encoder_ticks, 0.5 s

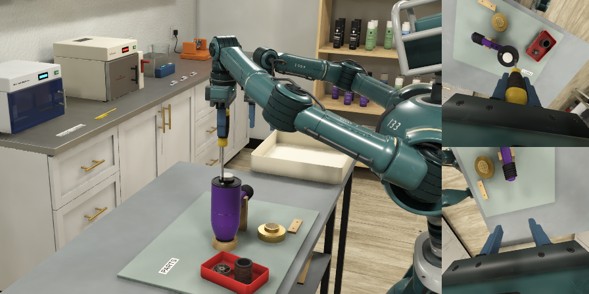R joints 101 49 -85 88 -84 104 -45, 501 -279 1111, 0 0 -100, 100 -8 0, 55. L joints 111 5 -90 54 -74 104 -124, 539 24 1183, 0 0 -100, -9 100 0, 29. Torso joints 428. Base. Camera 149 1352 1622, 27 -90 -33, -96 -29 2
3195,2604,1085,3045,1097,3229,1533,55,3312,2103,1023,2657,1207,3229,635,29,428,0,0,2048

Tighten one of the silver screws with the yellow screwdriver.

3194,2605,1085,3046,1097,3228,1533,55,3334,2110,980,2673,1245,3204,1376,1,428,0,0,2048
